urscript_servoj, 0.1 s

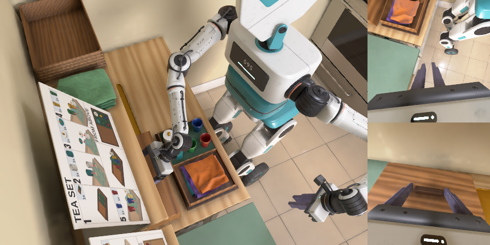R joints 86 -11 -105 52 46 -69 90, 688 50 114, 73 -15 -67, -20 -98 0, 105. L joints 102 118 -94 115 -71 93 104, 245 467 152, 10 -36 -93, -97 -26 0, 20. Torso joints 297. Base. Camera 765 457 1230, -29 -40 -87, -83 55 3
servoj([1.5073, -0.1933, -1.8377, 0.9087, 0.8110, -1.2089, 1.5703]) # right
rq_move(45) # right
servoj([1.7749, 2.0645, -1.6490, 2.0090, -1.2433, 1.6171, 1.8123]) # left
rq_move(215) # left
set_torso([0.297])
set_base([0.000, 0.000, 0.0000])

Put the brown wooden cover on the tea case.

servoj([1.5040, -0.1958, -1.8379, 0.9011, 0.8089, -1.2042, 1.5678]) # right
set_base([0.000, 0.000, -0.0001])
